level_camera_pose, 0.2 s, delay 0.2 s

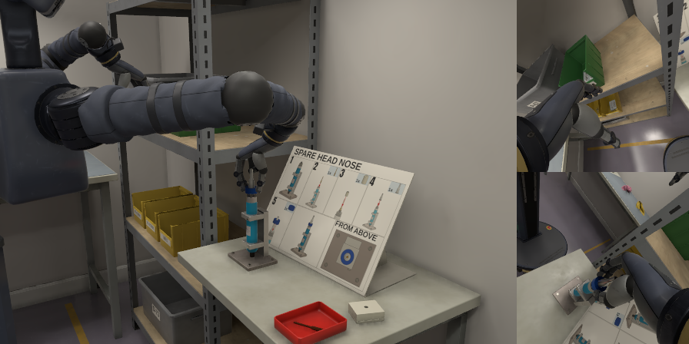R -20 329 1148, 1 100 -1, -82 1 57, 25, tips 15 26 124, 24 66 125, 6 66 126, -10 42 57, -22 42 51. L -361 143 1372, 0 100 0, -71 0 -71, 96, tips 15 12 123, 21 -106 124, 4 -106 125, -13 -107 122, -28 -104 102. Base. Camera 532, 0 25 97, 100 1 0
R495582537501600499418501557025t500500500i500500500m500500500r500500500l500500500 L410536593500600500429500429096t500500500i500500500m500500500r500500500l500500500 B500500500

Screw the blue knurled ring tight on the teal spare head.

R495582537500600499480501598010t502515496i499494498m500493497l500500499
